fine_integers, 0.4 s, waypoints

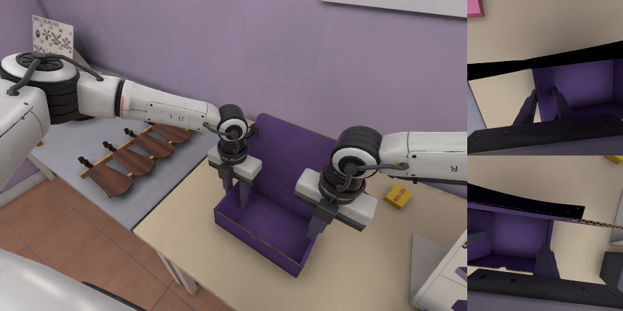R 419 -60 89, 0 -1 -100, -25 -97 1, 0. L 472 146 42, -2 -7 -100, -24 -97 7, 39. Base. Camera 143 29 570, 65 25 -71, 36 -93 0
41949,-6014,8872,31040,-3901,6,0,47167,14642,4227,30466,-3658,-138,3888,0,0,0

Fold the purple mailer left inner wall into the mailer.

41924,-5778,8190,31163,-3901,-67,34,47496,15890,3392,32180,-3871,233,2039,3,-15,-5
